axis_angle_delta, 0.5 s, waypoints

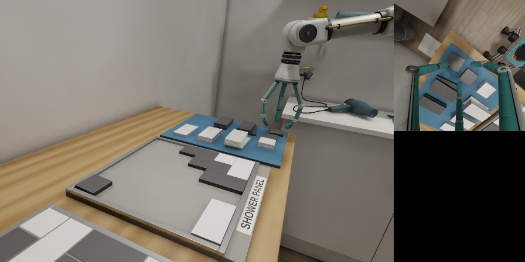R 367 -594 59, 0 0 -100, -7 100 0, 65, tips 0 -39 200, 34 19 199, -34 20 199. Base. Camera 373 253 303, 30 -88 -36, -93 -35 8

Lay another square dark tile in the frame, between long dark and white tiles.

position: -0.4 -1.8 -0.4; rotation: -0.27 -0.12 0.95 0.4; gripper: 6.6; thumb: 0.0 0.0 0.0; index: 0.1 0.0 0.0; middle: 0.0 0.0 0.0
base: 0.0 0.0 0.0
